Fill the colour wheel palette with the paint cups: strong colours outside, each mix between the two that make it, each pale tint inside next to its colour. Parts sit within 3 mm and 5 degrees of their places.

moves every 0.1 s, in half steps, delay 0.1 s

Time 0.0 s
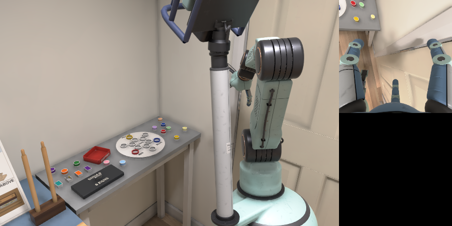C525 R571613547496573568597486520142t500418647i571541647m429541647e563543421

hold
B505503500
B516509500
B527515500
B533518500
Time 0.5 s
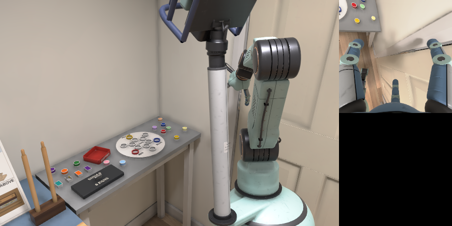C525 R567612549496573568597487520142t500418647i571541647m429541647e561543423

B528516500
B515509500
hold
hold
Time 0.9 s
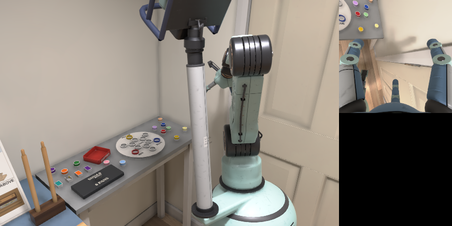C525 R556613556497574568597486520142t500418647i571541647m429541647e549543430

hold
hold
hold
hold
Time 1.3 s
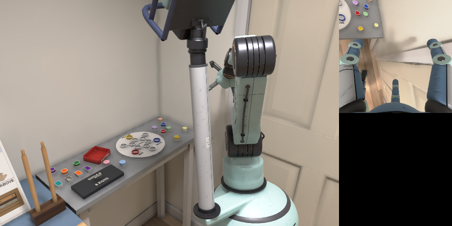C525 R557613555496573568597486520142t500418647i571541647m429541647e550543429

R486504508501494498500t500503500i497498500m503498500
R467510519500488496500t500512500i490494500m510494500
R446516530498480492500i490494500m510494500
R429520539498474492500t500510499i491495499m509495499
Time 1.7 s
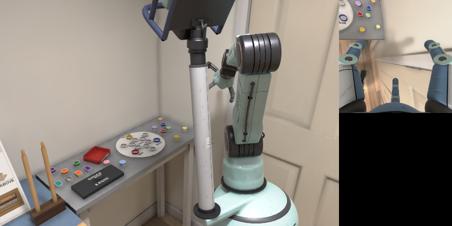C525 R552614558494574567595484526131t500426647i564537647m436537647e553541431

R421524545498472492500t500506500i491495500m509495500
R421524545499472490500t500505500i490495500m510495500
R417522543499470490500t500505500i490494500m510494500
R417522543501470491500t500507500i490494500m510494500
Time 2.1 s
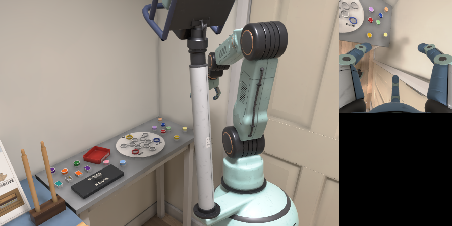C525 R535619567486576564586477545108t500435647i552530647m448530647e561536447

R419524544501470491500t500508500i491495500m509495500
R419524544498470492500t500508500i496498500m504498500
R417522543498470492500t500508500i496498500m504498500
R424522540499472490500t500509500i498499500m502499500
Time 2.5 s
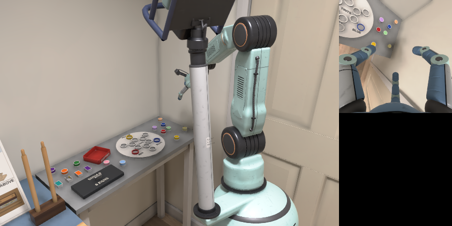C525 R518624576478578559572472563088t500445647i544525647m456525647e559534465

R442518530500478493500t500503500i491495499m509495499
R462510519499486497500t500501500i499499500m501499500
R483504508500492500500t500507499i492495499m508495499
Rt500502500i503502500m497502500
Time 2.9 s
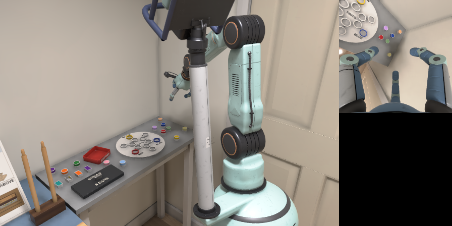C525 R506627582474579555562470573077t500450647i539522647m461522646e555535478

hold
hold
R500502500
R500508500e501508498
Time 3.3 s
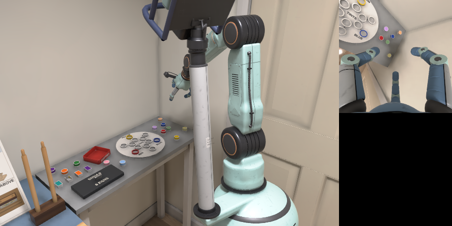C525 R506627582473579555561470573079t500452647i541524646m459524646e555535478

R501520498e501520498
R501530498e501530498
R500538500e500536500
R500546500e498540503
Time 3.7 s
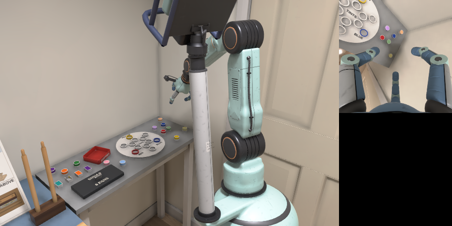C525 R506633582473579555561470573079t500452647i541524646m459524646e555539478

R500552500e497540505
R499546502e498538503
R499542502e499540502
R500540500e500540500
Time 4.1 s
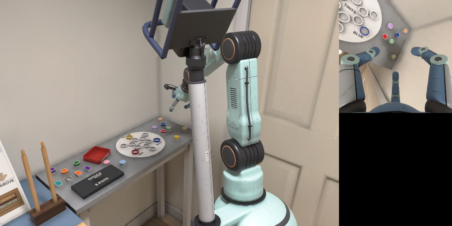C525 R506642582473579555561470573079t500452647i541524646m459524646e554547480

R500540500e499540502
R499538502e500540500
R499542502e500542500
R500544500e499544502
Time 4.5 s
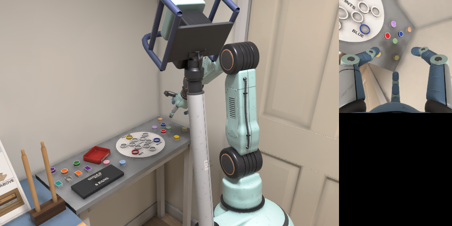C525 R506651582473579555561470573079t500452647i541524646m459524646e554556480

R500546500e499544502
R500540500e498542499
R500540500e499542497
R500540500e499544497
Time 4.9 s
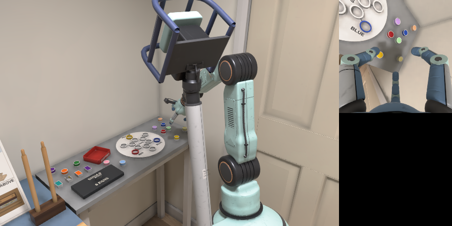C525 R506662582473579555561470573079t500452647i541524646m459524646e553566480

R499538502e499544497
R500538500e499544497
R500538500e500542496
R500538500e499542497
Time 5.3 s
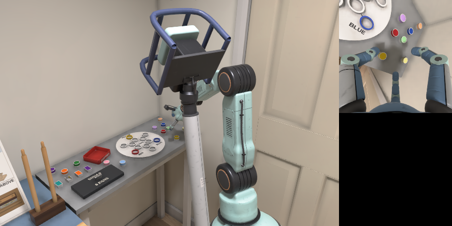C525 R506671582473579555561470573079t500452647i541524646m459524646e553575479

R500538500e500540496
R501534498e500538496
R501528498e501534494
R501518498e500524496
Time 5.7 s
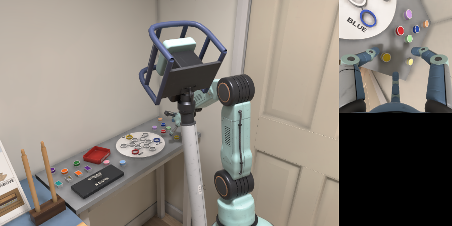C525 R506678582473579555561470573079t500452647i541524646m459524646e553584479

R501508498
hold
hold
hold
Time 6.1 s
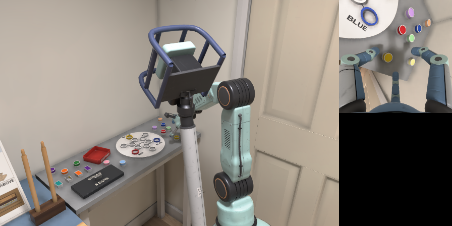C525 R506680582473579555561470573079t500452647i541524646m459524646e553587478

hold
R497516505t500511500i491494500m509494500
R495530511t500512500i490494500m510494500
R495536511t500512500i490494500m510494500
R496534510t500513500i490494500m510494500
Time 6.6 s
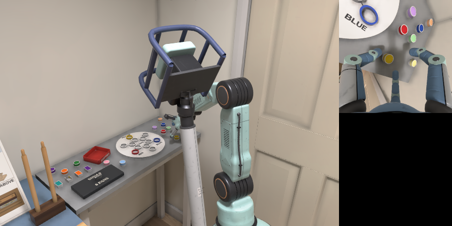C525 R506683583473579555561470573064t500460647i535520647m465520647e552588481

R497524505t500513500i490494500m510494500
R499516502t500512500i490494500m510494500
R500508500t500506500i494497500m506497500
Rt500503500i496498500m504498500
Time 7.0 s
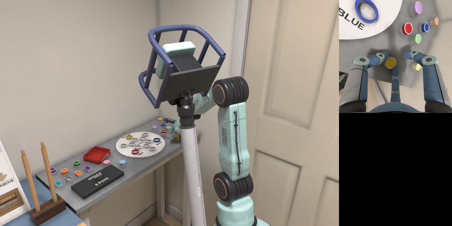C525 R505688584473579555561470573037t500476647i524514647m476514647e550588485

Rt500502499i498499499m502499499
Rt500504498i497498498m504497498
hold
R500498500t500504498i497498499m504496498
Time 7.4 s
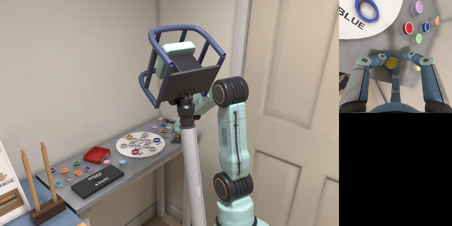C525 R505689584473579555561470573030t500478647i519511646m479513646e550588485

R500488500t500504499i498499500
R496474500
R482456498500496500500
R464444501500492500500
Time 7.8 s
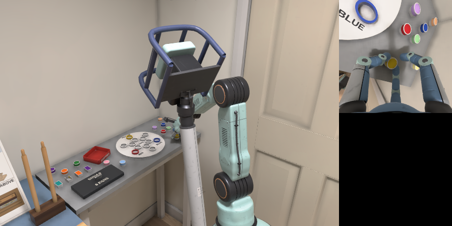C525 R505686584473579555561470573027t500479646i517510645m480513646e551588484

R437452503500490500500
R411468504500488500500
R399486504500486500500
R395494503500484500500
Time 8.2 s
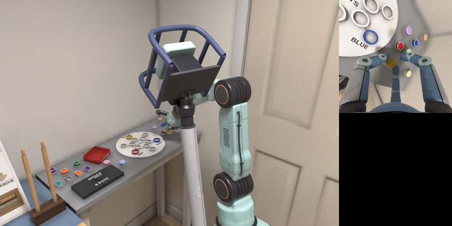C525 R492676585469579553556469577025t500481646i517510645m481511646e551588485

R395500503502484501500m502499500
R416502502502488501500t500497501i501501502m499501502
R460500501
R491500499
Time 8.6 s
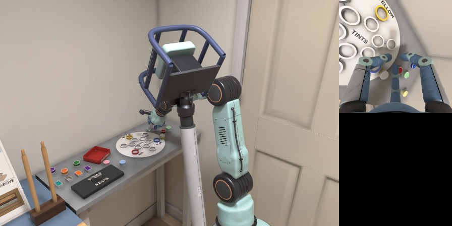C525 R471676585465579550547469582022t500482646i517510646m483509645e545591494

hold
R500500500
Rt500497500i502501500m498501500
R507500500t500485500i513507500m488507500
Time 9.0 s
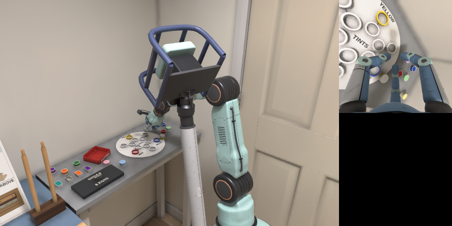C525 R469676585464579550547469583026t500480646i518511647m482510647e545591494

R517500499t500480500i517510500m483510500
R532502498
R546504498
R543504498495494497500
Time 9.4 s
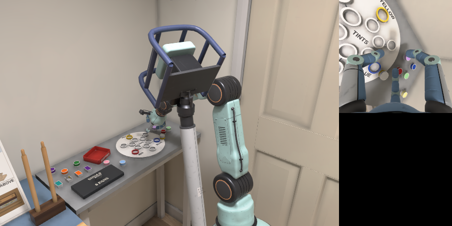C525 R473676585464579550547469583060t500461646i532519647m467519647e546590493

R527502502489482491500
R514502504485476486500
R510502504485474486500
R509502501485474486500
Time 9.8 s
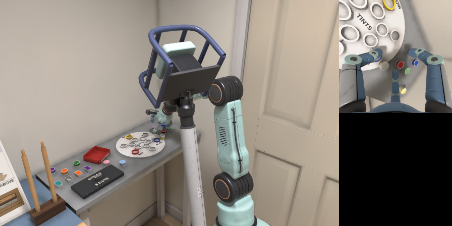C525 R480677585463584541536472589066t500459646i535521647m464520647e547590492

R507506500486474484500
R506506501488474485500
R506506501489474484500
R506504501489476484500
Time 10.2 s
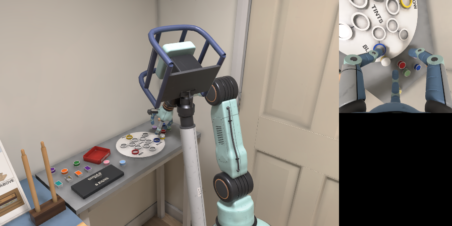C525 R482678585466591525515479597066t500459646i535521647m464520647e544592498

R504506500490476482500
R504506500490476482500
R503506499492474483500
R500506500493474481500
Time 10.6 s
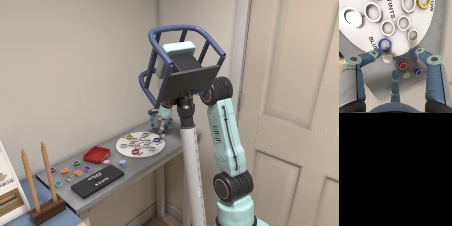C525 R483679584475596512494486599066t500459646i535521647m464520647e540595504

R498506499493476481500
R498508499495476481500
R500508500495476481500
R498508499497482486500
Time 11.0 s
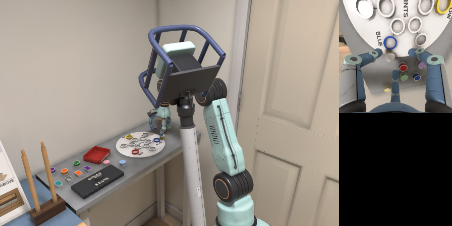C525 R483680584487599503474493596066t500459646i535521647m464520647e536598510

R500508500
hold
R500504500
hold
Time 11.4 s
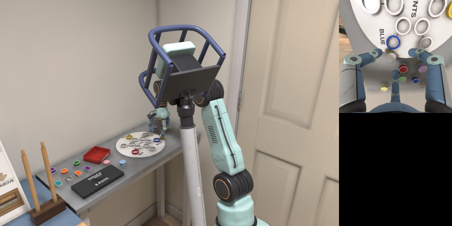C525 R484682584493600501465496594066t500459646i535521647m464520647e534600512

hold
hold
R500516500t500508500i492495500m507496500
R500532500t500512500i489493500m511494500
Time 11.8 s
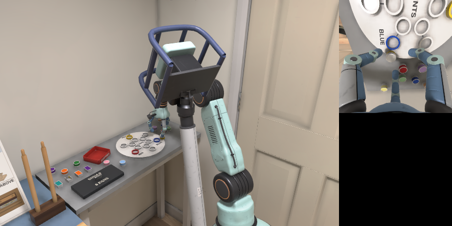C525 R483682584493600501466496594066t500459646i535521647m464520647e534600512

R499530502t500512500i489493500m511494500
R499520502t500512500i489493499m511494500
R500510500t500512500i490494499m511494499
Rt500505500i495497500m505497500
